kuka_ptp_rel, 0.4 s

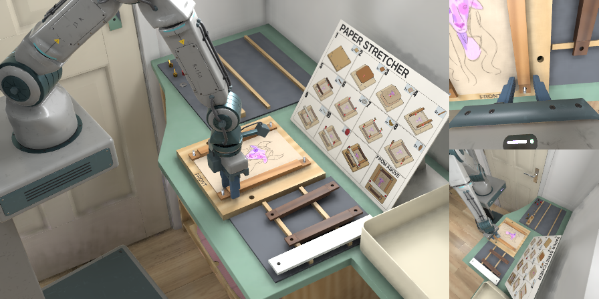R joints 51 42 4 118 -7 19 -33, 353 -322 43, 0 0 -100, -15 -99 0, 34. Torso joints 578. Base. Camera -226 -1227 1065, 41 65 -64, 81 -58 -7

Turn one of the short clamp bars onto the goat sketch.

PTP_REL {A1 1.64, A2 -0.79, A3 1.10, A4 -6.14, A5 0.36, A6 7.03, A7 -1.46}
